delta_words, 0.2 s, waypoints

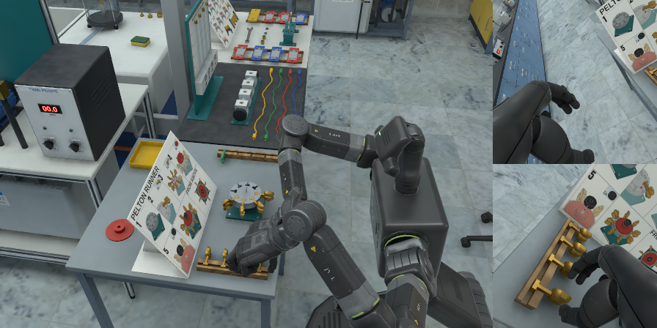R 20 1142 866, 0 100 1, -99 0 17, 38, tips 15 20 124, 24 73 125, 6 73 125, -10 41 66, -21 39 60. L 1 870 614, 0 100 0, 99 0 -11, 62, tips 15 -8 124, 24 -85 126, 7 -85 125, -10 -40 66, -21 -39 59. Base. Camera 1210, -1 66 75, 100 2 0

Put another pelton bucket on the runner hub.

R right 1 down 26 near 2 tipaway 0 close 7t500504500i500495500m500495500r500500500l500500499 L right 0 open 1t500500500i500500500m500500500l500500500 B500500500
